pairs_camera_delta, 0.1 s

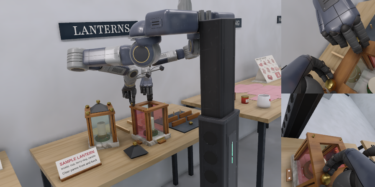R 58 27 1434, 7 97 23, -5 23 -97, 27, tips 15 26 124, 24 68 125, 6 68 126, -10 40 66, -21 39 60. L -45 55 1355, 8 97 23, 20 21 -96, 26, tips 15 -26 124, 24 -67 125, 6 -67 125, -10 -40 66, -22 -39 60. Base. Camera 591, -8 -97 -23

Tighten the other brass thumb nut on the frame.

R: position x=-1 y=+1 z=+0 rotation rx=-2.0 ry=-23.3 rz=-5.6 thumb thumb_x=+0 thumb_y=+0 thumb_z=+0 index index_x=+0 index_y=+0 index_z=+0 middle middle_x=+0 middle_y=+0 middle_z=+0 ring ring_x=+0 ring_y=+0 ring_z=+0 little little_x=+0 little_y=+0 little_z=+0 | L: position x=+0 y=-1 z=+2 rotation rx=-2.0 ry=-23.3 rz=-5.6 grip=+1 thumb thumb_x=+0 thumb_y=+0 thumb_z=+0 index index_x=+0 index_y=+0 index_z=+0 middle middle_x=+0 middle_y=+1 middle_z=+0 ring ring_x=+0 ring_y=+0 ring_z=-1 little little_x=+0 little_y=+0 little_z=+0 | base forward=+0 left=+0 turn_left=+0.0
